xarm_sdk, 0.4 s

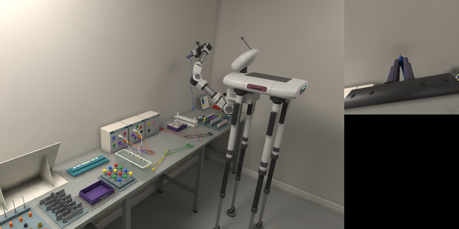R 798 -174 664, 87 0 -48, 0 -100 0, 11. Base. Camera -527 1829 966, 56 -75 -35, -79 -61 6
arm.set_servo_cartesian([797.8, -174.2, 664.2, -179.7, -61.0, -0.2])
arm.set_gripper_position(87)
base.move(0.0, 0.0, 0.0)

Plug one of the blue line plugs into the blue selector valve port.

arm.set_servo_cartesian([775.6, -144.1, 664.5, -179.7, -61.0, -0.1])
arm.set_gripper_position(0)
base.move(0.0, 0.2, 0.0)
